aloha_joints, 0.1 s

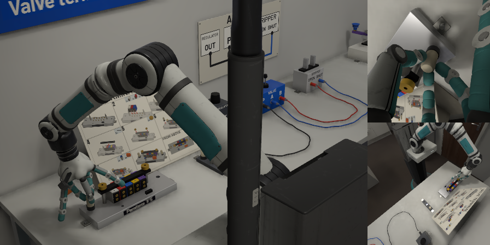R joints -16 44 85 -11 62 34, 619 117 72, -13 -21 -97, 97 -21 -8, 20, tips 0 -18 146, 98 -32 141, 11 14 146, -10 14 146, -99 -32 140. Torso joints 726. Base. Camera -527 703 935, 68 -57 -45, -66 -75 -3
[-0.278, 0.764, 1.485, -0.192, 1.079, 0.588, 0.13, 0.000, -0.018, 0.146, 0.098, -0.032, 0.141, 0.011, 0.014, 0.146, -0.010, 0.014, 0.146, -0.099, -0.032, 0.140, 0.726, 0.000, 0.000, 0.000]

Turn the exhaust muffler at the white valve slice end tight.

[-0.302, 0.703, 1.594, -0.278, 0.945, 0.199, 0.14, 0.000, -0.019, 0.146, 0.099, -0.032, 0.141, 0.012, 0.015, 0.147, -0.011, 0.015, 0.146, -0.099, -0.032, 0.140, 0.726, 0.000, 0.000, 0.000]
